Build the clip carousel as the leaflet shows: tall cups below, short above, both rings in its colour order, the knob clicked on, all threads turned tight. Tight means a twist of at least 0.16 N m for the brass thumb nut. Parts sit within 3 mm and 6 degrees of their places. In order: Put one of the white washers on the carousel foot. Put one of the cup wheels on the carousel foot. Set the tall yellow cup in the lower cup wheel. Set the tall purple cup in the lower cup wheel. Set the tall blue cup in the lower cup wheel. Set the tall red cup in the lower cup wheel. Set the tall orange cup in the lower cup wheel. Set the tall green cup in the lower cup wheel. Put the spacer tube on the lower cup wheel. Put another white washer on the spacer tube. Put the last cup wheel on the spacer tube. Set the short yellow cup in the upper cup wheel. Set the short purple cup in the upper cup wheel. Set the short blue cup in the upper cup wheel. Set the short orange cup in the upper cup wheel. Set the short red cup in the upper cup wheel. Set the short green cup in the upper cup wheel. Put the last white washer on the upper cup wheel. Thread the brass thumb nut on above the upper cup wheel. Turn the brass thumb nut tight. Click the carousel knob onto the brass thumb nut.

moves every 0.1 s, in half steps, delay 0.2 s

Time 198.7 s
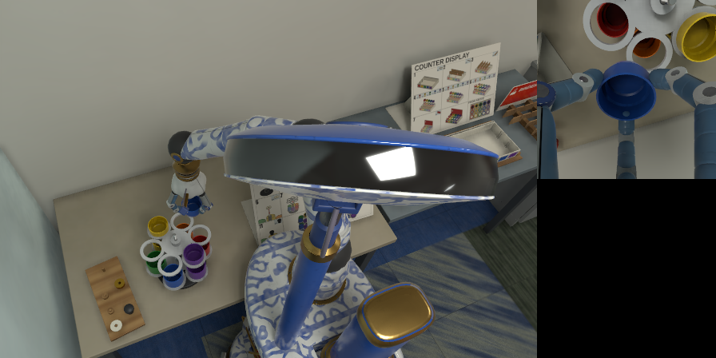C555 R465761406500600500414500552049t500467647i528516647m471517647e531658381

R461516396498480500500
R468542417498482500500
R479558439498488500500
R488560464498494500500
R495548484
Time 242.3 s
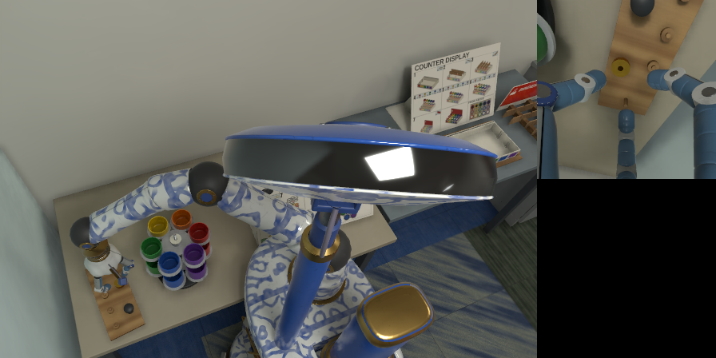C555 R412799371502600500404502471045t500470646i527515647m474515647e481697382

R502526506
hold
hold
hold
R500516500500498500500t500504500i496498500m504497500
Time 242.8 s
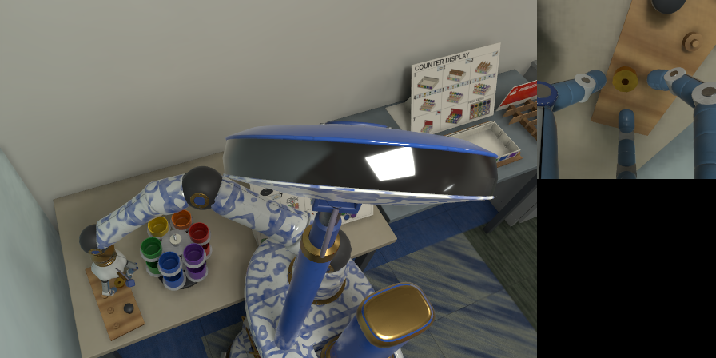C555 R412811373501600500406500465045t500470646i527515647m474515647e479703384

R500534500
R500538502500498500500t500504500i496497500m505497500
R500530502t500504500i496497500m505498500
R500516500t500504500i496497500m505498500
Rt500504500i496498500m505498500
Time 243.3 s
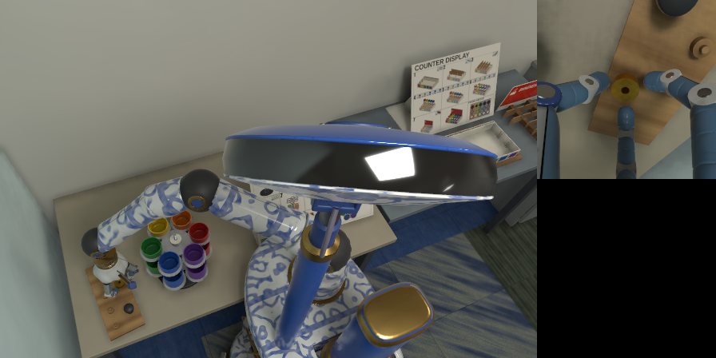C555 R412816373501600500407501464037t500474646i523513647m477513647e477706384

Rt500504500i495498500m505497500
R500500500500502500500t500504500i496498500m500499500
R500500500t500499500i498499500
R500500500500500500500t500504498i494497497m508495496
Rt500509496i489494494m514492493
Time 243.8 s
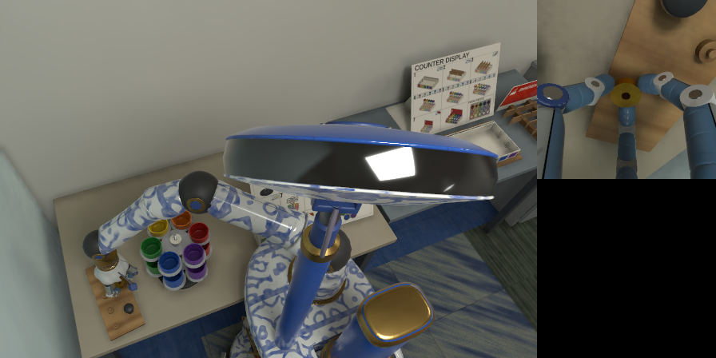C555 R412818374501600500406500465026t500479647i518510647m482511647e476707384

R500498500t500510496i489494494
R500484500
R502468500
R504446504500494500500
R504426506500486500500
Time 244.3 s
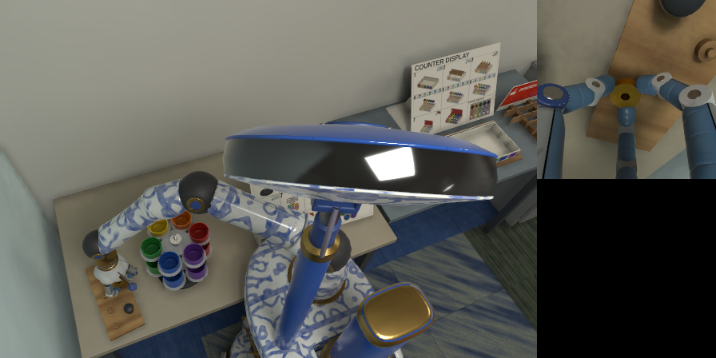C555 R412818373501600500406500465023t500479646i517509646m483510646e477707384

R511406512500470500500i489494495m513492494
R521392517500456500500t500510496i487494494m515491493
R529386521500446498500t500512495i486493493m517490491
R535386520500440498500i485492492
R541394520500438498500
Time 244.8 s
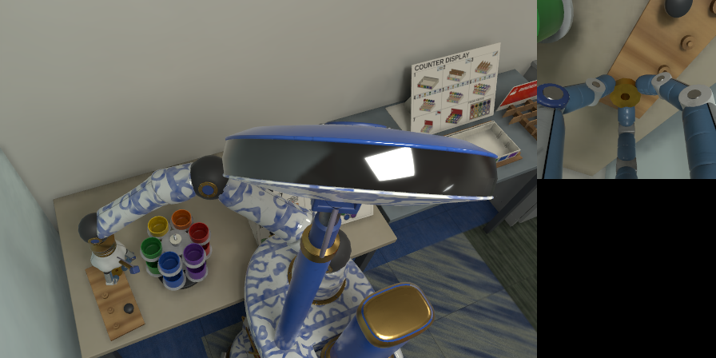C555 R414797376500600500415500447023t500479646i517509646m483510647e484694387

R547402522500438498500
R551412522500438498500
R553420522500438498500
R557432519500438498500
R561444519500438498500
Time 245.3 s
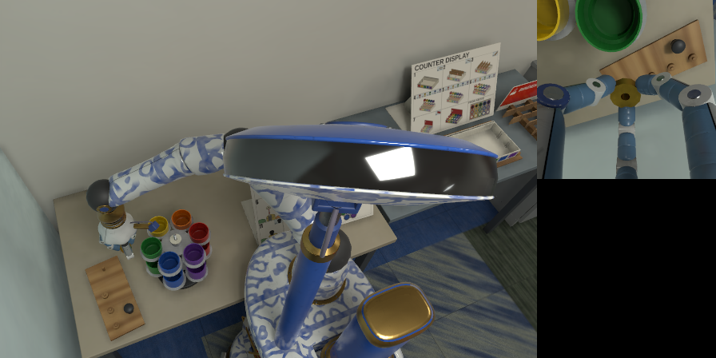C555 R425770381499600500456500410023t500480646i517509646m483510647e501677393

R563456521500438498500
R565466523500438498500
R565480521500440498500i485494493
R563492521500442498500
R555504518500448498500
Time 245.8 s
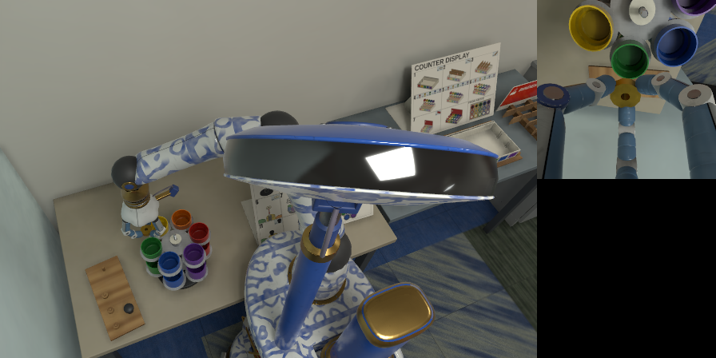C555 R441756387499600500511500401023t500480646i517509646m483510647e518667394

R543512514500456498500
R529516511500470498500
R518516507500484498500
R510510502500494498500t500510495i487495494m515491492
Rt500508497i490496496m512492494
